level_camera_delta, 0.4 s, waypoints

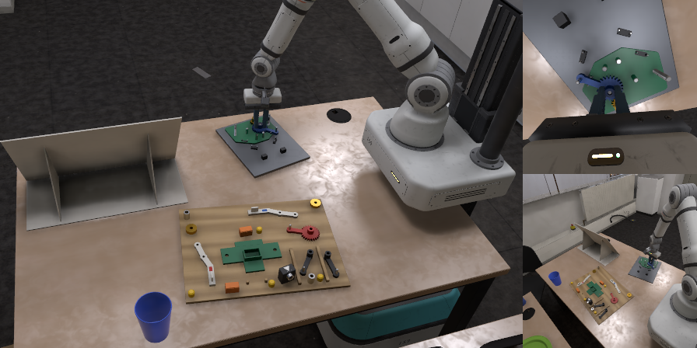R 63 1036 1372, 0 100 0, -99 0 -14, 16. Base. Camera 1076, 4 67 74, 100 -6 0

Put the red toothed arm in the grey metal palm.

R500498500500500500515 B500500500
